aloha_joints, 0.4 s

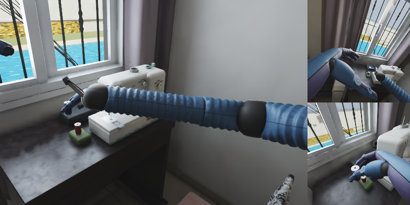R joints 68 23 -67 68 11 -60 130, 1068 -133 213, 68 40 -61, 52 -85 3, 26, tips 15 24 145, 23 64 142, 6 65 142, -9 36 58. L joints 51 31 -12 123 52 -83 82, 692 160 566, 27 -84 -47, -96 -27 -7, 116, tips 15 27 139, 23 -111 142, 6 -111 142, -11 -111 137. Torso joints 410. Camera 351 210 623, 57 -69 -45, -74 -66 7
[0.885, 0.540, -0.207, 2.143, 0.914, -1.452, 1.430, 1.00, 0.015, 0.027, 0.139, 0.023, -0.111, 0.142, 0.006, -0.111, 0.142, -0.011, -0.111, 0.137, 1.178, 0.405, -1.169, 1.195, 0.187, -1.046, 2.274, 0.22, 0.015, 0.024, 0.145, 0.023, 0.064, 0.142, 0.006, 0.065, 0.142, -0.009, 0.036, 0.058, 0.410]

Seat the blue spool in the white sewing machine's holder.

[0.882, 0.540, -0.207, 2.144, 0.913, -1.451, 1.429, 1.00, 0.015, 0.027, 0.139, 0.023, -0.111, 0.142, 0.006, -0.111, 0.142, -0.011, -0.111, 0.137, 1.238, 0.504, -1.138, 1.275, 0.281, -1.051, 2.169, 0.10, 0.014, 0.031, 0.145, 0.023, 0.059, 0.140, 0.006, 0.060, 0.140, -0.009, 0.036, 0.058, 0.411]
